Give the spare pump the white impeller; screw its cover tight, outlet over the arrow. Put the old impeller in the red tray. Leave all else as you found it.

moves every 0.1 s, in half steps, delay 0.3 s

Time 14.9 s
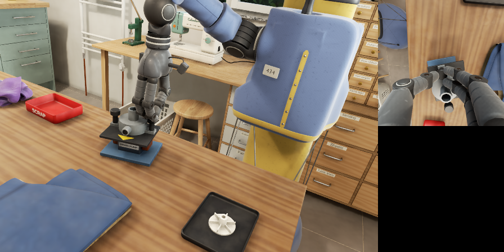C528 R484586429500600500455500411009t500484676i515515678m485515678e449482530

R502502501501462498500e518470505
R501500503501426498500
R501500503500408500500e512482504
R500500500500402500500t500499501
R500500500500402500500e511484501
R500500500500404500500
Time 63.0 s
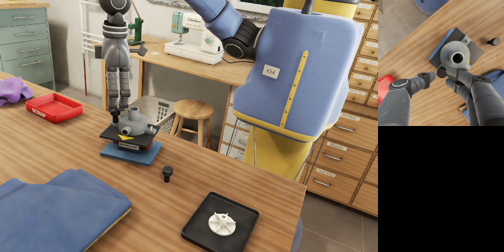C528 R457583435500600500534500406017t500479677i515519678m485520678e453472543

R504496502500556500500t500502499i500498499m500498499
R504496500500556500500t500505499i500496499m500495499e492512498
R504498500500554500500t500508497i500493498m500494498
R504496500499554502500m500494498
R504498500499554502500t500495503i500504502m500504502
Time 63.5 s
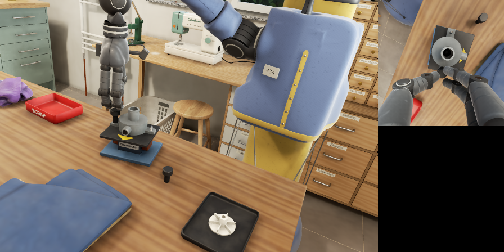C528 R457583435501600500484500401005t500486675i515514677m485514677e450475543

R504504500500542500500t500491504e494512495
R504514500500522500500
R502516501500484500500
R501512503500438500500
R501510503503408499500e507490495
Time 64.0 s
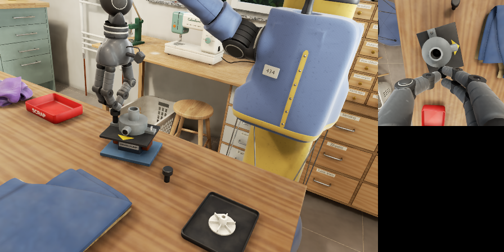C528 R458584435501600500444500417006t500485676i515514678m485514678e449477542

R502508501503398499500m500505503e513484493
R504508502503396499500m500507504e514484496
R502506501501396498500m500509505e513486498
R502506501501396498500m500511506
R503506499501396498500m500513507e513484493
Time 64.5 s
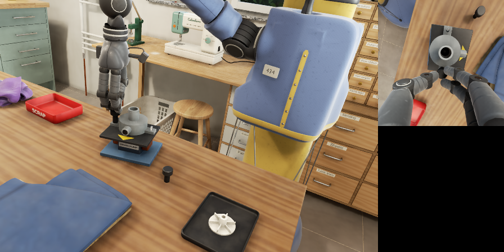C528 R457585435499600500504500400006t500483677i515516678m485509675e452473542

R503506499503396499500m500515507
R503506499503398499500m500518508e517482489
R503506499501398498500m500519508
R503506499501396498500m500521508e518482491
R503508499503396499500m500522508
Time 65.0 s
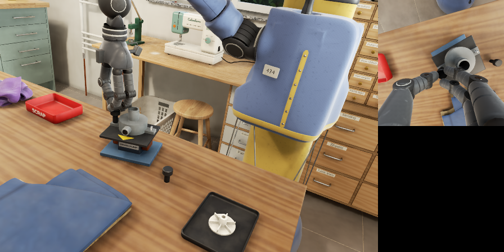C528 R456585435499600500582500443005t500483677i515516678m485507675e457467541

R505508498503396499500m500523508e524480485
R505508498503396499500i500498499m500524508e523480487
R506508501500398500500m500526508e516486490
R506510501500400500500m500526508e506496492
R506510501503400499500m500526507e497506492
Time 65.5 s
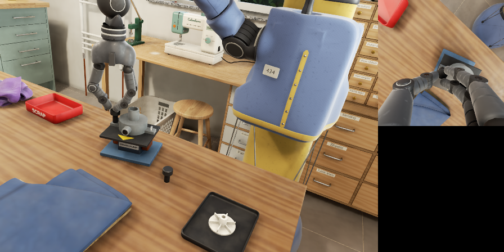C528 R456585434500600500595500531007t500483677i515516678m485509676e463461539

R506510501503398499500m500527507e496508491
R508512502502396501500m500527507e495508493
R510512503500396500500m500526507e494506495
R509512505500398500500e493508496
R508512506501400498500e493510496
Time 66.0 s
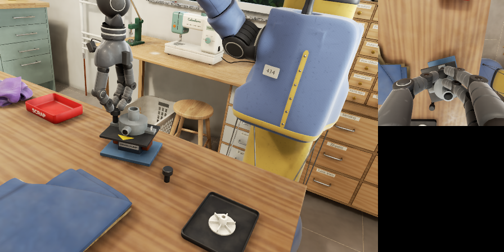C528 R457584433500600500534500594009t500483677i515516678m485514677e465459539

R508512506503402499500i500497499m500525507e492510498
R505512507500402500500e492510498
R505512507500402500500m500525507e490508502
R504512509500400500500e490510502
R503512508501400498500i500497500e488510501
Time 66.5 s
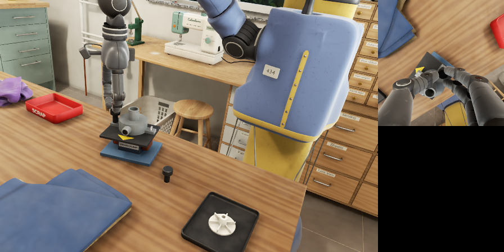C528 R458584433500600500447500585010t500483677i515516678m485516678e465458538

R500514509501402498500m500524507e488512501
R498514508501402498500e488512501
R499514506501420498500e482518504
R499514506501450498500m500523507e470530505
R498506504500482500500e462538507
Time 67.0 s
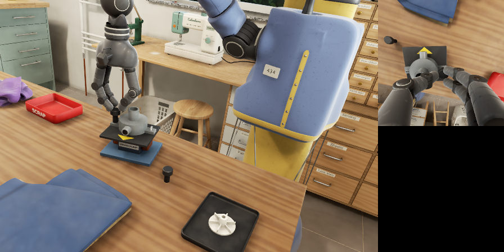C528 R459584434500600500402500522009t500483677i515514678m485516678e465458539

R498496504500508500500i500500499
R499492502500542500500i500501500m500516504
R504488500500574500500i500503501m500487496
R505492498500596500500m500481495
R503498499500602500500m500482494
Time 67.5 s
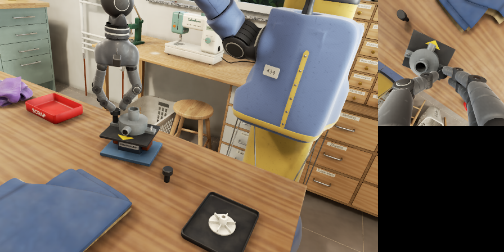C528 R458584434500600500400500490018t500483677i515512677m485536685e460463541

R501498498499604502500
R502498496499604502500e479526498
R502496496499602502500
R500498500499602502500
R500498500499600502500e482526500
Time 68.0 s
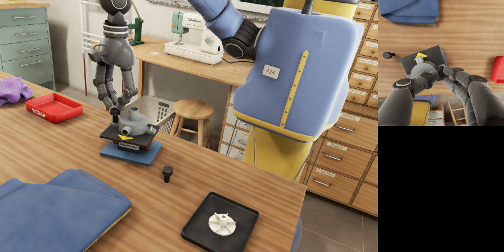C528 R458583434500600500429500570009t500483677i515515678m485516678e454470541

R500498500500598500500
R502498501500598500500
R502498501499598502500e483522498
R499498502499598502500
R502496501500598500500e488520496
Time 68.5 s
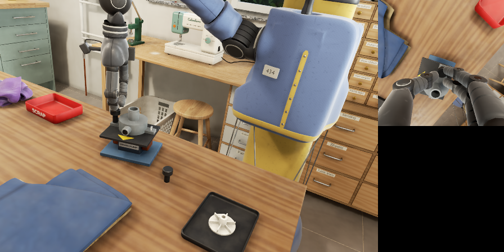C528 R457583434500600500513500599009t500483677i515515678m485516678e450477541

R501498503500600500500
R501496503499600502500
R503498504499598502500e488520498
R503498504500598500500
R504498502500598500500e488518496
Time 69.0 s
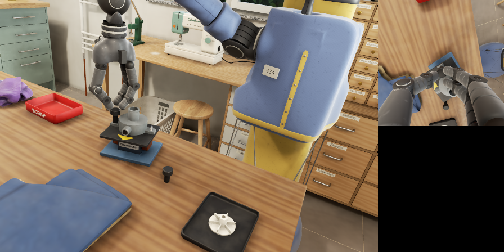C528 R457583434500600500586500551009t500483677i515515678m485515678e446481542

R504498502500598500500
R504498505500598500500
R504498505500596500500e492518498
R504496502499592502500e505492498
R506496501499594502500e510484498
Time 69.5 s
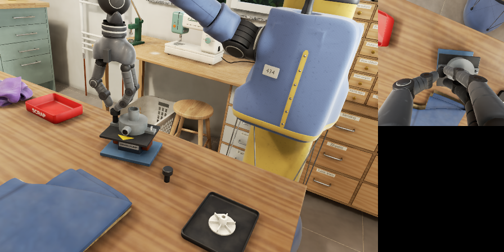C528 R457583435500600500593500464009t500483677i515515678m485515678e443486542

R505496503500596500500
R505498503500596500500e492516498
R504498502500594500500
R504498500499592502500e496506498
R504498500499594502500e498502499
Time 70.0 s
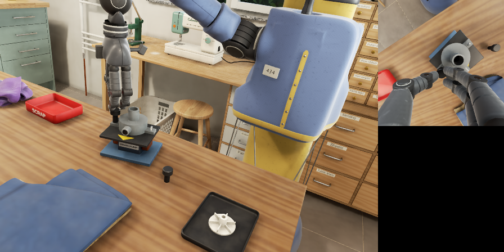C528 R457583435500600500532500405009t500483677i515515678m485515678e444485542

R507494499499596502500
R504496500500574500500e492514498
R502498501500536500500
hold
hold
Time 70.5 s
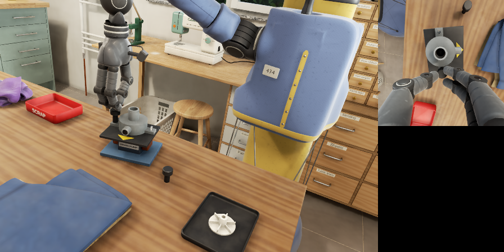C528 R458583435500600500450500413009t500483677i515515678m485515678e443487542

R504498500
R503508499e500502500
R502518501500492500500e505492498
R501514503500460500500e512478502
R503506504500426500500e512478502
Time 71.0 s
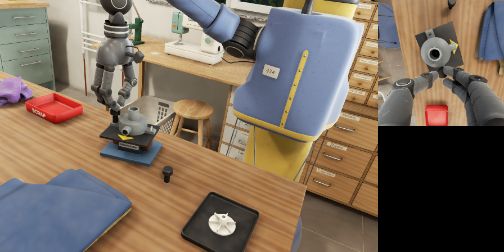C528 R458583435500600500443500418009t500483677i515515678m485515678e443487542

R502500501501406498500
R500500500501398498500m500499500e508488497
R500502500501398498500m500498500
R500500500500398500500i500501500m500499501e510484498
R500500500500398500500
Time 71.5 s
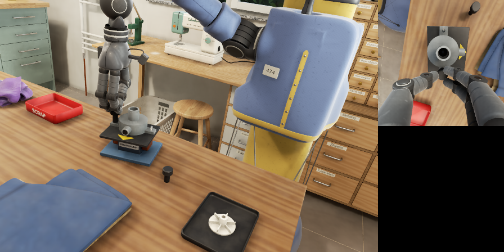C528 R457586435500600500493500400010t500483677i515515678m485516678e447481542

R500500500500398500500t500501500e513484498
R501502498501400498500
R503500499502404501500e503500495
R503502499502408501500
R503500499500406500500t500502499e507490495
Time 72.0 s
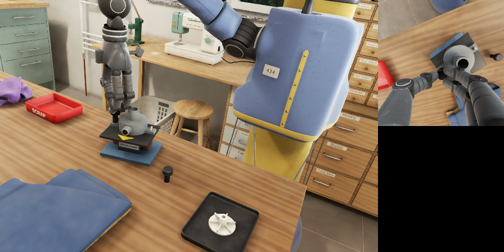C528 R457585435500600500576500435010t500482677i515515678m485514678e450476542

R503500499500402500500m500501500
R503500499500398500500m500501500e514482494
R504500497501398498500t500502500i500499500m500502500
R505500498500398500500e518480491
R505500498500398500500m500502501
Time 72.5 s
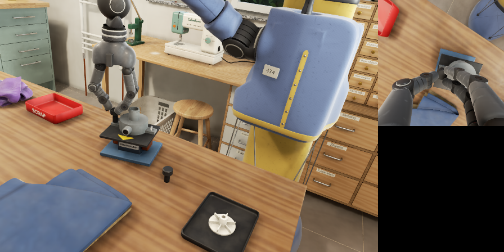C528 R457586434500600500599500515010t500483676i515516678m485514678e453472541

R504500500500398500500
R504500500500398500500e520480492
R506500501500398500500i500498500
R506500501500398500500
R506500501500398500500i500497499e523478491
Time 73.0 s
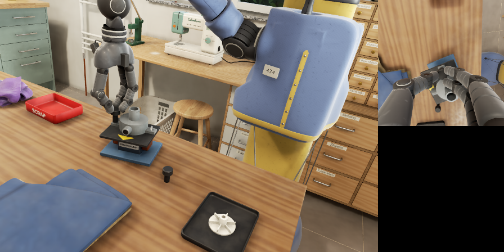C528 R457585434500600500547500588010t500484677i515516678m485516678e458466540

R506500501500398500500
R505500503500400500500
R505500503501402498500e507496495
R505500503501402498500e497504496
R504500502500402500500i500496499e494506499
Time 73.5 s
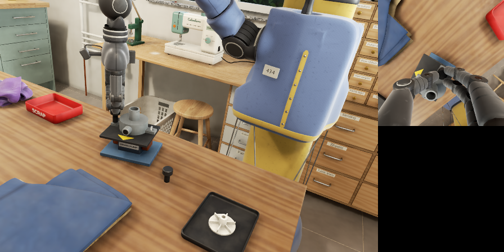C528 R458585434500600500458500591010t500484677i515516678m485516679e464459539

R504500502500402500500m500499500e494506499
R504500505500404500500e494506499
R503500504501406498500e494508499
R504500502500430500500m500499499e485516499
R504500502500460500500t500500499i500496498e475526500
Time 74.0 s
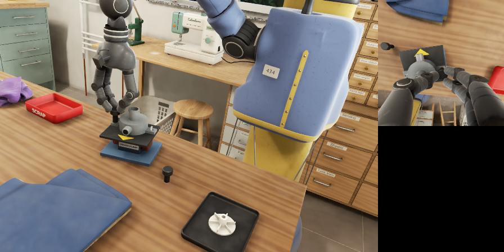C528 R458585434500600500403500524010t500484677i515516678m485516679e465459539

R504490500500492500500
R504480500500518500500i500495498
R505480498500552500500
R503488499500582500500t500500501i500497499
R501496498500598500500i500502501
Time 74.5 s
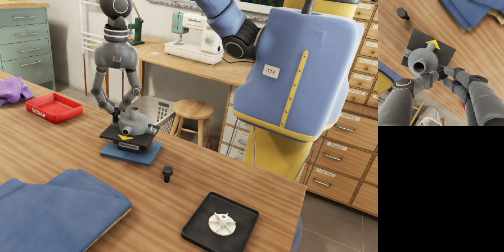C528 R458585434500600500401500485009t500484676i515515678m485516678e462461541

R501498498499600502500i500503501
R501498498499600502500e480528496
R501496498500600500500
R504498497500602500500
R501498498502602501500e480526494
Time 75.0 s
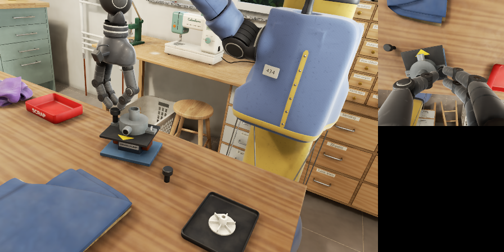C528 R458583434500600499419500559008t500484677i515514677m485515678e456468542

R500498500501600503500
R500496500499600502500e483522498
R499498502499602502500
R502496501500600500500
R502498501500600500500e484524496
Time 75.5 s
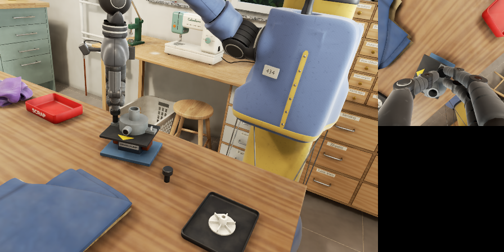C528 R457583434500600500499500600008t500484677i515514678m485515678e452474541

R499498502499600502500
R501498503499600502500e488520498
R503498504500602500500
R503496504500602500500
R503496504500600500500e488520498
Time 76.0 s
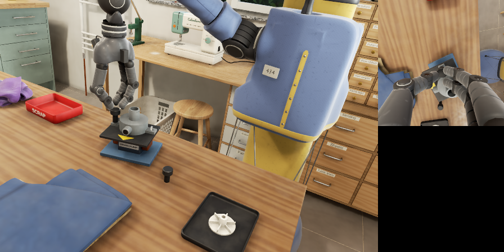C528 R457583434500600500579500562009t500484677i515514678m485515678e448479542

R503498504500600500500
R505498503499600502500
R504498502501600503500e488520496
R504496502500598500500
R506496501500598500500e492514498
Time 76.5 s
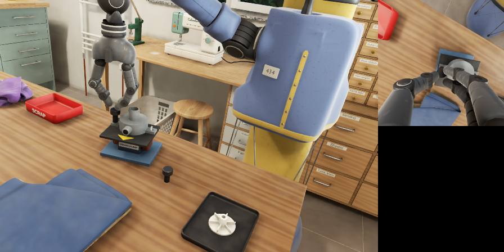C528 R456583435500600500596500474009t500484677i515514678m485515678e444484542

R504498505500596500500e500502500
R505496503499594502500
R506496501499592502500e498504499
R504498500500592500500e507488499
R504498500500592500500e505488498
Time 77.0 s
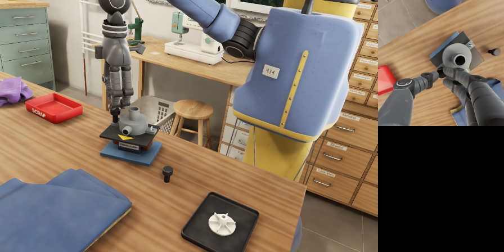C528 R457583435500600500540500408008t500484677i515514678m485515678e444486542

R506496501499594502500
R504498500499592502500e489518499
R504498500500560500500
R503496499500524500500
hold
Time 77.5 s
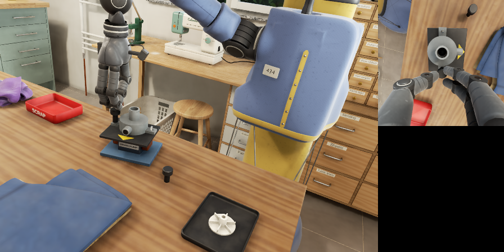C528 R458583435500600500458500409008t500484677i515514678m485515678e444485542

hold
R504510502e499502502
R504518502500494500500e502498501
R502514501500460500500e504494500
R501510503501422498500m500501502e503494499
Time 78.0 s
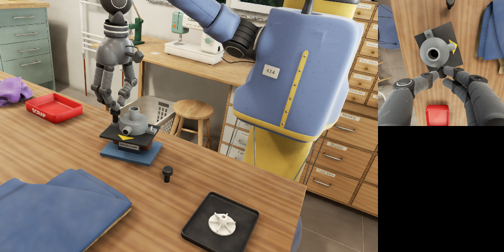C528 R458583435500600500442500419008t500484677i515514678m485515678e444485542

R501508503501404498500e504494500
R502508501501400498500m500504504e505492498
R504506502501400498500m500507505e506492497
R503506499501398498500m500510506
R503506499503400499500m500513506e509488496
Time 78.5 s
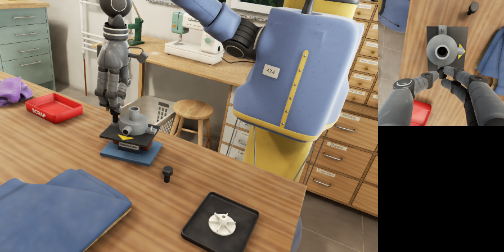C528 R457585435500600500492500400006t500484677i515515678m485509675e446481542

R501506498503400499500m500516507
R501506498501400498500m500518507e510486494
R501506498501398498500m500520508
R504506497501400498500m500522508e512486495
R504506497501400498500m500523508
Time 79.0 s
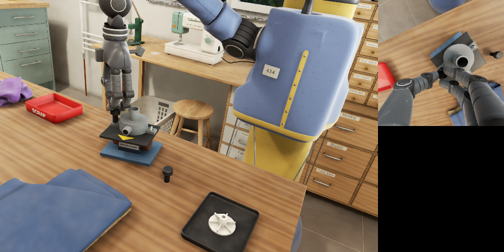C528 R457585435500600500573500432004t500484677i515515678m485506674e449477542

R504506497501398498500m500524509e514486491
R504508497502398501500m500525509
R506508497502396501500m500526508e516482490
R506508497502396501500m500526508e516482490
R507510499501396498500m500527508e518482491
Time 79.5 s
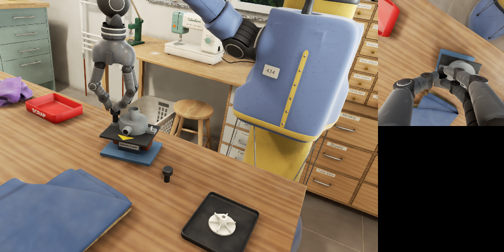C528 R456584434500600500599500516006t500484677i515515678m485509676e454471541

R509510500501394498500i500499500m500528508e518482491
R509510500502394501500m500528508e519482490
R509510500502394501500m500529508e519482490
R510510503500396500500i500498500m500529508e518482491
R509510505501396498500i500497499m500529508e519482494
